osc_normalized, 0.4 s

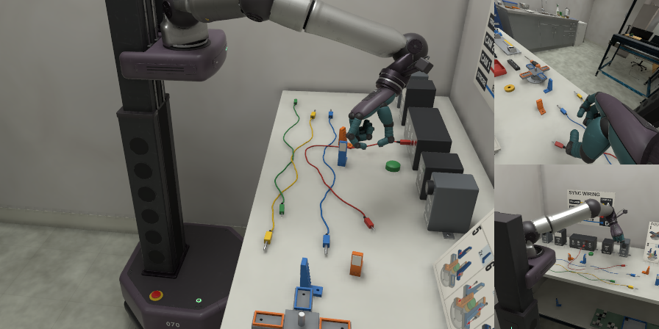R 580 -375 195, 15 -36 -92, -92 -38 0, 14, tips 17 26 107, 17 68 108, 7 43 74, -10 40 66, -21 39 59. Base. Camera 478 -1340 718, -16 85 -51, 99 17 -3

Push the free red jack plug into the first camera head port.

[0.002, -0.001, -0.203, 0.000, 0.000, 0.000, 0.69, 0.000, 0.000, 0.000, 0.000, 0.000, 0.000, 0.000, 0.000, 0.000, 0.000, 0.000, 0.000, 0.000, 0.000, 0.000, 0.000, 0.000, 0.000]
